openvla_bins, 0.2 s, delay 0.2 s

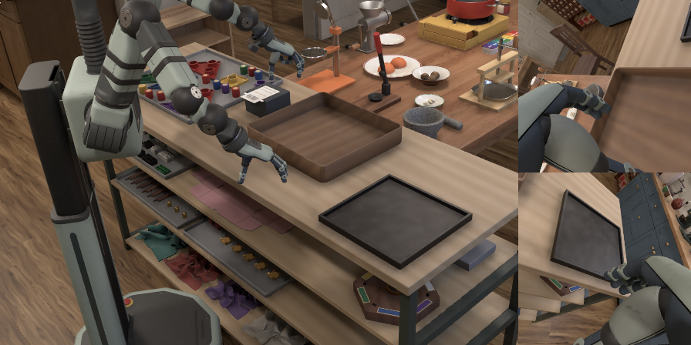R 6 11 1554, 8 84 53, 99 -13 5, 81, tips 13 -10 103, 18 89 104, 3 90 105, -11 90 102. L 76 -281 1877, 8 84 53, -98 15 -9, 69, tips 13 2 105, 20 -77 106, 5 -81 105, -9 -34 55. Base. Camera 1039, -9 -84 -53

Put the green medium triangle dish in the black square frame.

128 128 128 128 128 128 255 128 128 128 128 128 128 128 128 128 128 128 128 118 118 164 127 117 121 160 128 125 128 128 129 128 128 130 128 128 128 128 128 128 128
